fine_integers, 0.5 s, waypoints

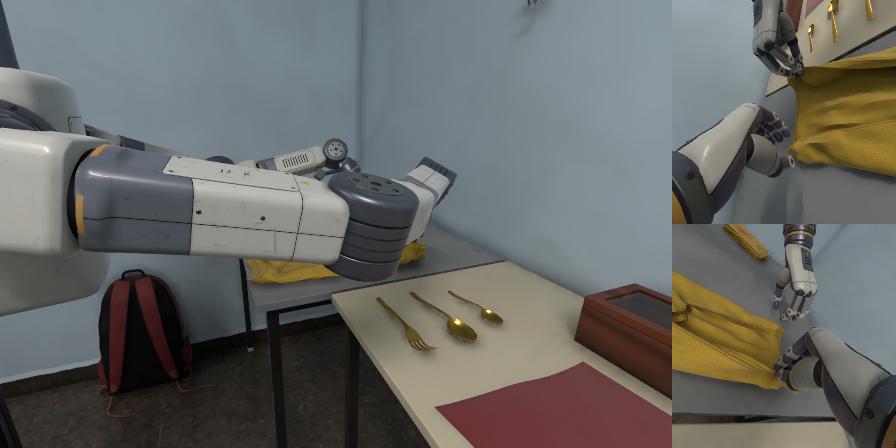R 722 -20 853, 13 17 -98, 45 87 21, 0, tips 14 39 125, 22 49 125, 4 49 126, -12 47 122, -28 49 109. L 756 138 854, 23 -3 -97, -36 93 -12, 27, tips 15 -26 124, 21 -68 125, 4 -68 126, -12 -68 122, -28 -70 109. Camera 186 -601 1142, 49 82 -31, 86 -51 0
72205,-1994,85341,7236,29548,2990,0,1403,3908,12498,2200,4944,12541,353,4891,12617,-1239,4745,12190,-2784,4882,10931,75577,13830,85365,-5497,28657,-1136,2723,1474,-2570,12432,2102,-6797,12504,372,-6790,12557,-1238,-6840,12174,-2773,-7033,10905

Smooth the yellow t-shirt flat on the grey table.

72209,-2006,85341,7235,29547,2994,0,1894,7186,10893,1877,3145,11669,477,3821,12011,-1239,4737,12190,-2772,4957,10930,75262,13202,82647,-4006,29049,-280,2719,1482,-2560,12429,2099,-6808,12503,409,-6764,12548,-1274,-6773,12167,-2768,-7055,10906
